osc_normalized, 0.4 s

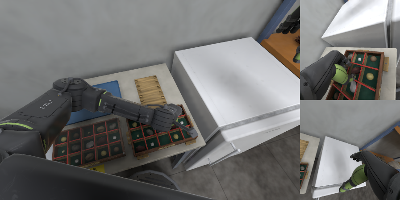R 471 -260 442, 0 0 -100, 100 0 0, 96, tips 15 -12 123, 21 106 124, 4 106 125, -13 107 122, -28 104 102. L 390 -30 56, 0 0 -100, -95 31 0, 15, tips 15 -26 124, 15 -68 125, 7 -44 74, -10 -41 66, -22 -39 59. Base. Head 12 56. Camera 93 13 659, 54 11 -83, 20 -98 0

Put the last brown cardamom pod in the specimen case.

[0.000, 0.000, 0.000, 0.000, 0.000, 0.000, -1.00, 0.000, 0.000, 0.000, 0.000, 0.000, 0.000, 0.000, 0.000, 0.000, 0.000, 0.000, 0.000, 0.000, 0.000, 0.000, 0.045, 0.363, 0.016, 0.007, -0.008, 0.332, 0.23, 0.003, 0.092, 0.000, 0.000, -0.095, 0.000, 0.000, 0.000, 0.000, 0.000, 0.006, -0.001, 0.000, 0.000, 0.000, 0.000, 0.000, 0.000, 0.000, 0.000]
